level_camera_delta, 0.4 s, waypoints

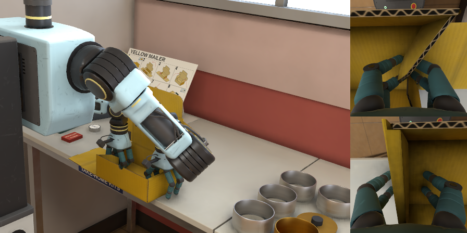R 3 723 1296, 2 100 -1, -75 2 66, 57, tips 19 -37 131, 19 36 130, -19 36 130, -19 -37 131. L -155 726 1432, 0 100 -1, -73 1 68, 2, tips 19 0 127, 19 -18 128, -19 -7 126, -19 10 127. Base. Camera 1520, 2 35 94, 100 -6 0

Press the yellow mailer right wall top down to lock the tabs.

R501509499497500497503t500500500i500503502m500504501r500500500 L520488498503498498537t501526503i500487502m500485503r500519503 B500500500
